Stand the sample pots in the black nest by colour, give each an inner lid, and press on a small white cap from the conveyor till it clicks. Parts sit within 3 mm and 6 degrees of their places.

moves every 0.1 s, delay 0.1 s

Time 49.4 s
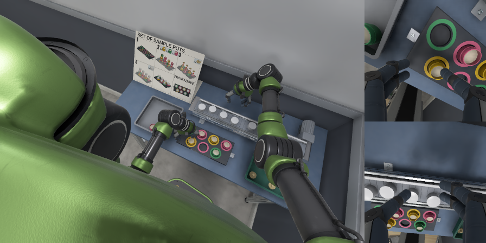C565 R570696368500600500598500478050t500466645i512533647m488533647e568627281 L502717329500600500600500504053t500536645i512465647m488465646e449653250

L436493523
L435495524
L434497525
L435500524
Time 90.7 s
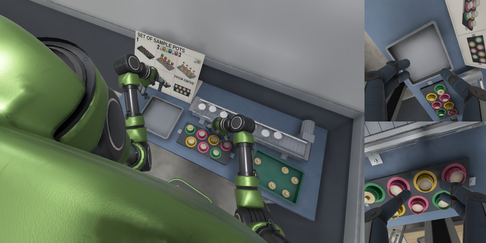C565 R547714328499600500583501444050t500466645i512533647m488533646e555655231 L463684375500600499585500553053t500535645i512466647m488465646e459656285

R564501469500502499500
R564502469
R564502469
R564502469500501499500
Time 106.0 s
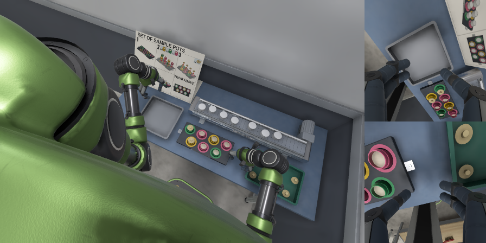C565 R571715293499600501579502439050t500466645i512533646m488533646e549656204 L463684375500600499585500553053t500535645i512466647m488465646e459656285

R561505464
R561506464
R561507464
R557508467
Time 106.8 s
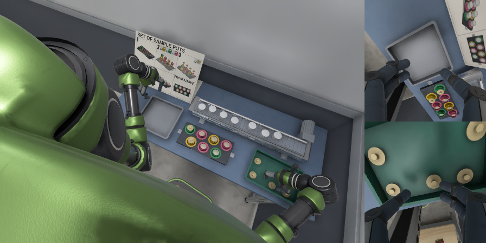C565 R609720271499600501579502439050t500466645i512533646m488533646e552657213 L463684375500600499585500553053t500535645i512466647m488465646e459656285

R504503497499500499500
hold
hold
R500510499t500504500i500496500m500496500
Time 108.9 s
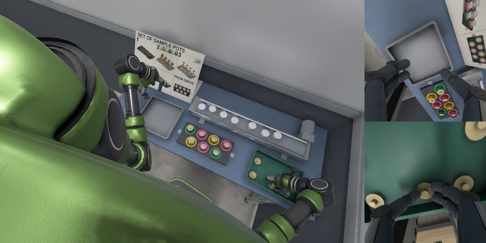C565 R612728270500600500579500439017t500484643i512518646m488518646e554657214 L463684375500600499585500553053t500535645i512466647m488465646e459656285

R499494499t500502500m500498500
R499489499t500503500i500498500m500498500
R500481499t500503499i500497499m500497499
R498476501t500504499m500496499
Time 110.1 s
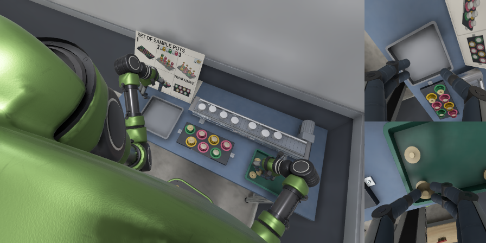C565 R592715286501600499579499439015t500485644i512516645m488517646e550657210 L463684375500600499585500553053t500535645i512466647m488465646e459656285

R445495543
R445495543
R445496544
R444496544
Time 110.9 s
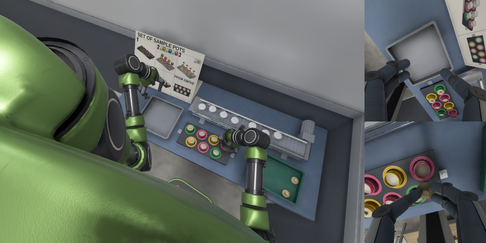C565 R554713316501600499579499439015t500485644i512516646m488517646e554657220 L463684375500600499585500553053t500535645i512466647m488465646e459656285

R446501543
R449503540
R459506531
R472508521
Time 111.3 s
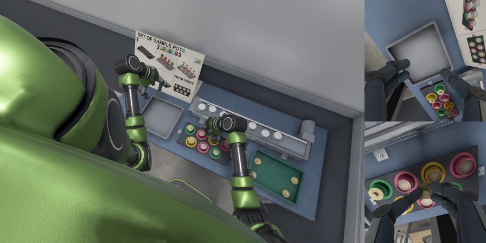C565 R535713330501600499579499439015t500485644i512516646m488517646e553655234 L463684375500600499585500553053t500535645i512466647m488465646e459656284

R485506511
hold
R499500500
hold
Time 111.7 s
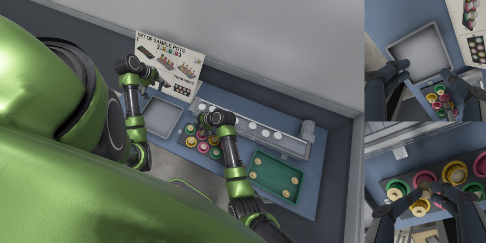C565 R528716336501600499579499439015t500485644i512516646m488517646e551653240 L463684374500600499585500553053t500535645i512466647m488465646e459656284

hold
hold
R500505499
R499509498
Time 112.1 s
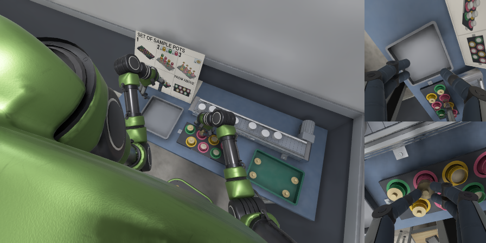C565 R527716336500600500579500439015t500485644i512516646m488517646e551653240 L463684375500600499585500553053t500535645i512466647m488465646e459656284

R499511498
R499510498
R500508498
R500506499
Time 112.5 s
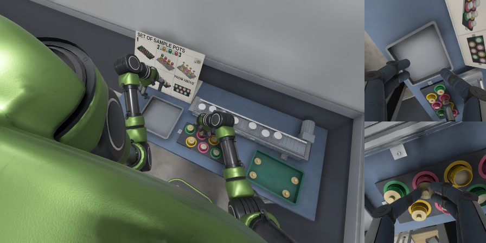C565 R527719336500600500579500439015t500485644i512516646m488517646e551653240 L463684375500600499585500553053t500535645i512466647m488465646e459656284

hold
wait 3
Rt500506497i500495498m500495498
Rt500496500i500503500m500503500
R501498499t500485502i500513501m500513501
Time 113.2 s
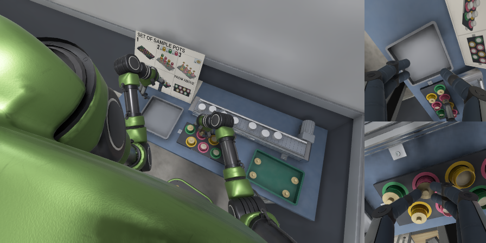C565 R527721336500600500579500439015t500485644i512516646m488517646e551653240 L463684374500600499585500553053t500535645i512466647m488465646e459656284

R500496499t500481502i500517501m500516501
R500490499t500483502m500514501
R502483497500501500500t500491500
R512477492500506500500t500497500i500503500
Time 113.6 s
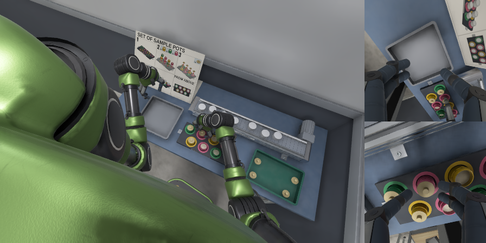C565 R527719336500600500579500439047t500467646i512531647m488531647e551653240 L463684374500600499585500553053t500535645i512466647m488465646e459656284

R525474486500513500500
R541479478500519500500
R552487472500522500500
R559495468500524500500
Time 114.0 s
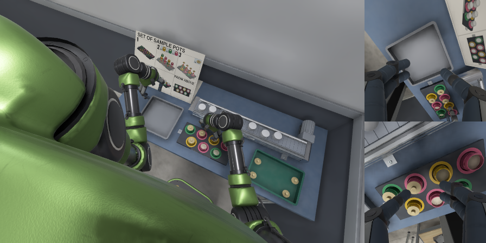C565 R536711331500600500569500428050t500466645i512533647m488533647e553655234 L463684374500600499585500553053t500535645i512466647m488465646e459656284

R561500467500524500500
R562503467500524499500
R562505468500524499500
R562507468500525499500
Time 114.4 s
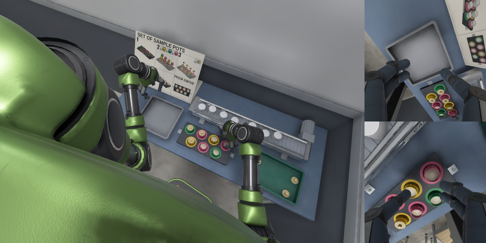C565 R557711321499600500546500411050t500466645i512533647m488533647e554656221 L463684375500600499585500553053t500535645i512466647m488465646e459656285

R561508468500525499500
R561509468500525499500
R561510467500524499500
R561513468500524499500
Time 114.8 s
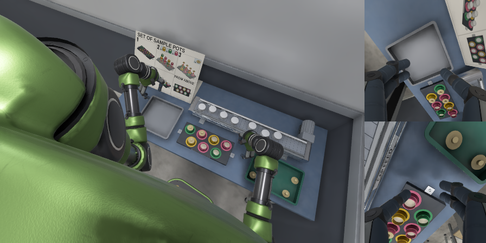C565 R578714311499600500518500402050t500466645i512533647m488533647e553657212 L463684375500600499585500553053t500535645i512466647m488465646e459656285

R558515469500523499500
R547517476500520499500
R533516482499515499500
R518512490
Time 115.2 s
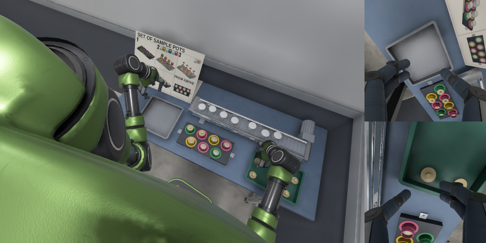C565 R596719301499600501492501400050t500466645i512533647m488533647e551657210 L463684375500600499585500553053t500535645i512466647m488465646e459656285

R508506495500504499500
hold
hold
hold
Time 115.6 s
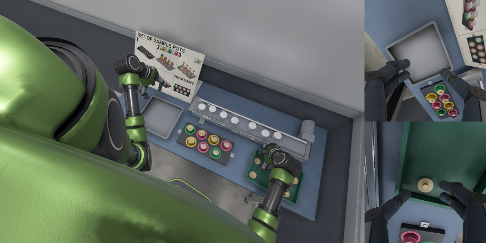C565 R600721300500600500486500401050t500466645i512533647m488533647e551657210 L463684375500600499585500553053t500535645i512466647m488465646e459656285

R499510499t500504500i500496500m500495500
R499519499t500505500i500495500
R499522499t500505500m500495500
R499517499t500505500i500495500m500494500
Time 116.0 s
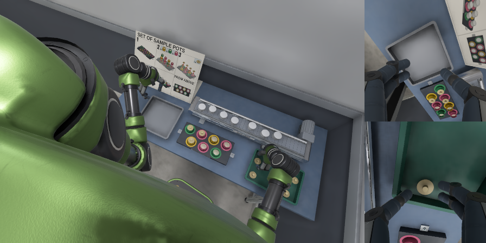C565 R599725300500600500486500401043t500469646i512530647m488529647e551657210 L463684375500600499585500553053t500535645i512466647m488465646e459656285

R500509499t500505500i500495500m500494500
Rt500505500i500495500m500494500
Rt500505500i500495500m500494500
Rt500505500i500495500m500494500
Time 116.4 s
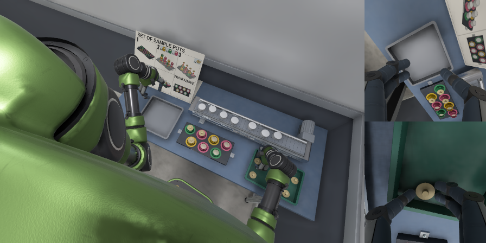C565 R599729300500600500486500401032t500475646i512524647m488523647e551657210 L463684375500600499585500553053t500535645i512466647m488465646e459656285

Rt500505500i500495500m500494500
Rt500500499i500495500m500499500
R500499499t500503499i500498500m500497499
Rt500506498i500497499m500494498
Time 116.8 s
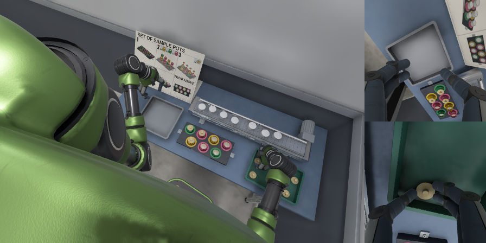C565 R600729300500600500486500401027t500476646i512520647m488521647e551657211 L463684375500600499585500553053t500535645i512466647m488465646e459656285

Rt500507498
R500499499
Rt500505499i500497499
R500499499
Rt500503500
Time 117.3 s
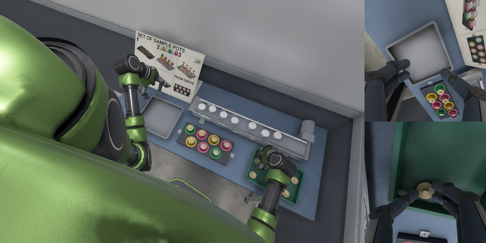C565 R600728300500600500486500401021t500481644i512519646m488518646e551657210 L463684375500600499585500553053t500535645i512466647m488465646e459656285

R500499499t500503499i500497499m500496499
R500495499t500503499i500497499m500496499
R500489499t500504499i500496499m500495499
R499481499t500505499
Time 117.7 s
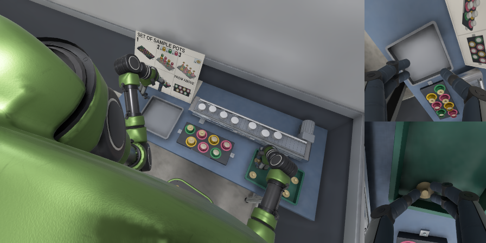C565 R600727300500600500486500401016t500483644i512517645m488516646e551657210 L463684375500600499585500553053t500535645i512466647m488465646e459656285

R497475500500499500500t500506498i500496499m500494498
R487476505500496500500t500507498i500495499
R475480512500493500500m500493497
R459486521500489500500t500508497i500494498
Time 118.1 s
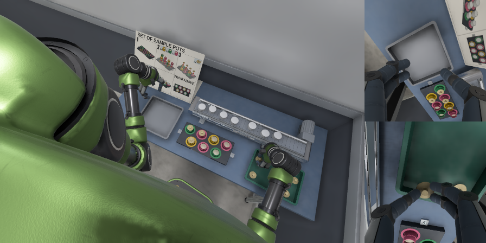C565 R597720301500600500489500401015t500483644i512516646m488515646e551657209 L463684375500600499585500553053t500535645i512466647m488465646e459656285

R448490528500487500500
R440493531500485500500t500510496i500493497m500492497
R438495532500485501500
R441497530500485501500
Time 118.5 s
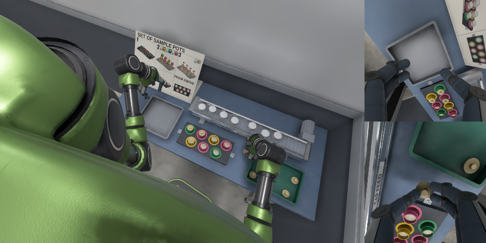C565 R580716310501600500504500400015t500483644i512516646m488515646e552657210 L463684375500600499585500553053t500535645i512466647m488465646e459656285

R446497527500486501500
R458498521500489501500
R471499514500493501500
R485499507
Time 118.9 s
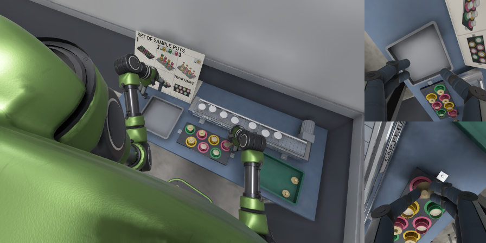C565 R562716319501600499520499402015t500483644i512516645m488515646e554657216 L463684375500600499585500553053t500535645i512466647m488465646e459656285

hold
hold
hold
R500501498505499501500
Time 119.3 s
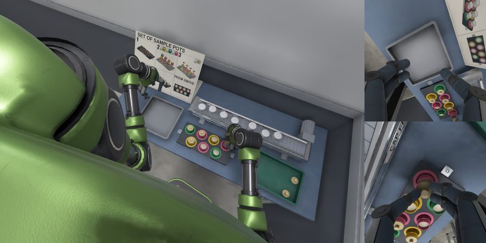C565 R560716320500600499521499402015t500483644i512516645m488515646e554657217 L463684375500600499585500553053t500535645i512466647m488465646e459656285

R499503497508499502500
R499506496
R500508497504500501500
R501509498
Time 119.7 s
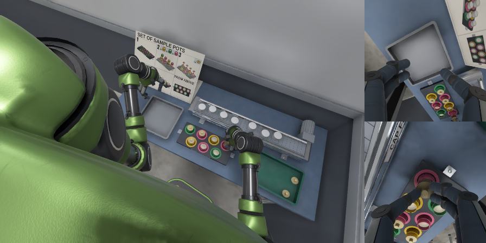C565 R559717320498600506522506403015t500483644i512516645m488515646e554657214 L463684375500600499585500553053t500535645i512466647m488465646e459656285

R500509499
R500507499
R500506499
hold
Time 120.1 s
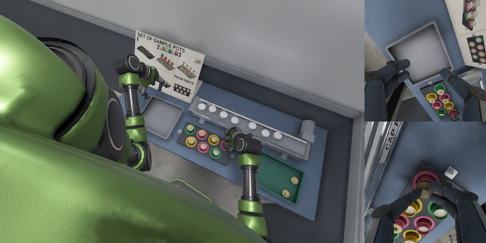C565 R560720320498600507522507403015t500483644i512516645m488515646e554657214 L463684375500600499585500553053t500535645i512466647m488465646e459656285

hold
R500500499
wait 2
R500499499t500508497i500495498m500494498
Rt500498500i500504500m500503500
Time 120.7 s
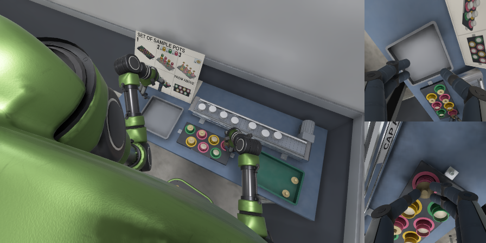C565 R560721320498600507522507403015t500483644i512516645m488515646e554657214 L463684375500600499585500553053t500535645i512466647m488465646e459656285

R500498499t500487501i500514501m500514501
R500496499t500482501i500517501m500518501
R500490499t500484501i500515501m500516501
R502485497500501500500i500508500m500509500
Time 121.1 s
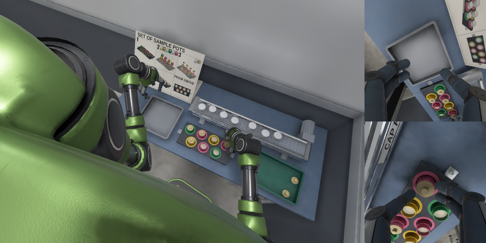C565 R560720320498600507522507403040t500471645i512528646m488527647e554657214 L463684375500600499585500553053t500535645i512466647m488465646e459656285

R513483491499505500500t500497500i500503500
R527485484499509500500m500501500
R543489476498513500500
R554494470498516500500
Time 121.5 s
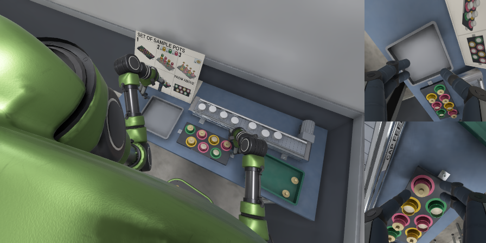C565 R565715317499600506516506401050t500466645i512533646m488533647e553657212 L463684375500600499585500553053t500535645i512466647m488465646e459656285

R560497466497518500500
R562499465497518500500
R562501465497519500500
R562502466498519499500
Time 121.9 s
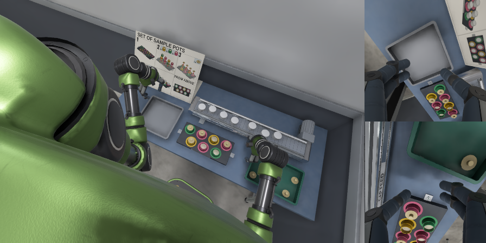C565 R585714306499600503495503400050t500466645i512533646m488533647e551657208 L463684375500600499585500553053t500535645i512466647m488465646e459656285

R562502465498519499500
R562503465497518498500
R562503465498518499500
R562504465498518499500
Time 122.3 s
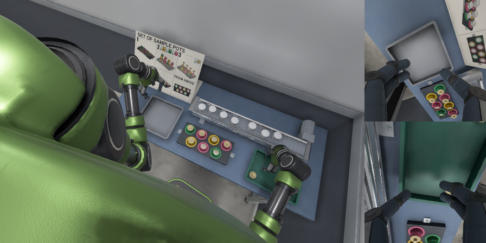C565 R606715295499600501473501404050t500466645i512533646m488533647e549656208 L463684375500600499585500553053t500535645i512466647m488465646e459656285

R563505465499519499500
R562507465499519499500
R560508467500518499500
R555510469500517499500
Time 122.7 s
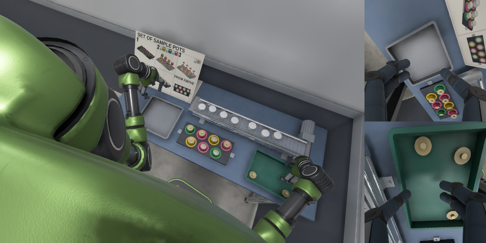C565 R627717284499600501453500412050t500466645i512533646m488533647e552657213 L463684375500600499585500553053t500535645i512466647m488465646e459656285

R542512476500513499500
R528512484499510499500
R514508491
hold
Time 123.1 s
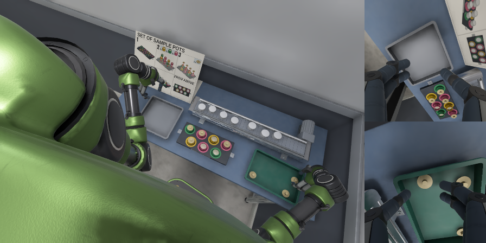C565 R641721276499600501440500420050t500466645i512533646m488533647e557657216 L463683375500600499585500553053t500535645i512466647m488465646e459656285

hold
R500500499
hold
hold
R499511500t500505500i500495500m500495500
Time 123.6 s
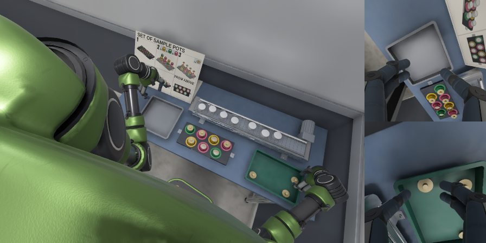C565 R642721276500600500439500421050t500466645i512533646m488533647e558657217 L463684375500600499585500553053t500535645i512466647m488465646e459656285

R499520500
R499523499m500495500
R499517499t500505500i500495500m500495500
R499509499t500505500i500496500m500495500
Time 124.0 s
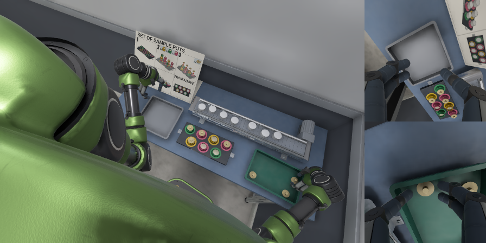C565 R642727276500600500439500421042t500470645i512529646m488529647e558657217 L463684375500600499585500553053t500535645i512466647m488465646e459656285

Ri500496500m500495500
Rt500504500i500496500m500495500
Rt500504500i500496500m500495500
Rt500504500i500496500m500495500
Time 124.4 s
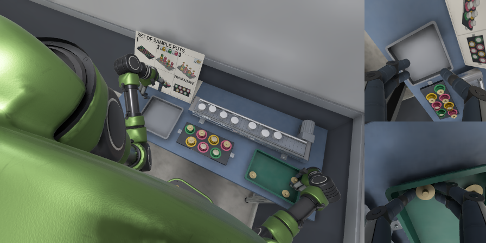C565 R642729276500600500439500421032t500475645i512524646m488524647e559657217 L463684375500600499585500553053t500535645i512466647m488465646e459656285

R500499499t500502500i500496500m500495500
Rt500499500i500496500m500500499
R500499499t500504499i500498500m500497499
Rt500507498i500498499m500496498
hold
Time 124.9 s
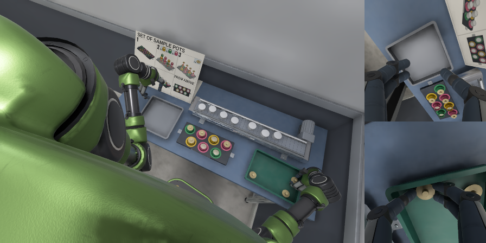C565 R642729276500600500439500421028t500476646i512521647m488521647e559657217 L463684375500600499585500553053t500535645i512466647m488465646e459656285

R500499499i500497499m500495499
R499499499t500504499
hold
R499499499t500502500i500497500
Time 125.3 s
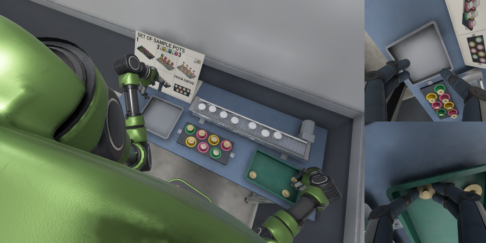C565 R642728276500600500439500421021t500482644i512520646m488519646e559657217 L463684375500600499585500553053t500535645i512466647m488465646e459656285

R500495499t500502500m500497500
R500489499
R500481499t500503499i500497499m500496499
R498475500t500504499i500497499
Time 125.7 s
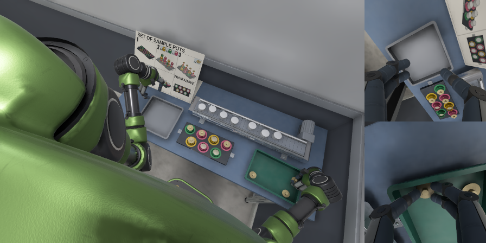C565 R642727276500600500439500421016t500483644i512517646m488516646e558657217 L463684375500600499585500553053t500535645i512466647m488465646e459656285

R490476504500497500500i500496499m500496499
R479481510500493500500t500505499m500495499
R463486519500488500500t500506498i500495498m500494498
R450489526500484500500t500507497
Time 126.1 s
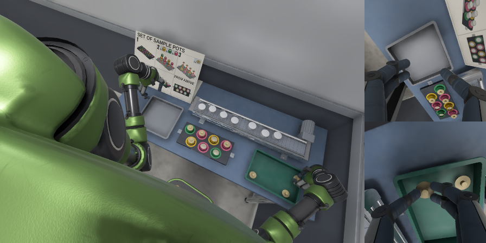C565 R639719277501600500442500419015t500484644i512517646m488515646e556657216 L463683375500600499585500553053t500535645i512466647m488465646e459656285

R441490531500482500500t500508497i500494498m500493498
R438492532501481501500
R437493533501481501500t500510496i500493498m500492497
R438495533501481501500
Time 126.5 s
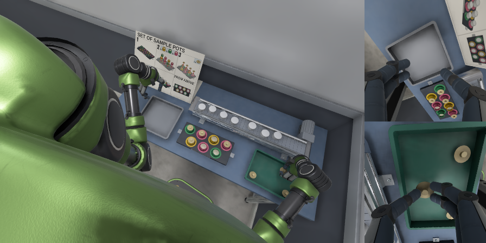C565 R621716287501600500459500409015t500484644i512516646m488515646e551657211 L463684375500600499585500553053t500535645i512466647m488465646e459656285

R438495533500481501500
R438496533500481501500
R437496533501481501500
R437496533501481501500
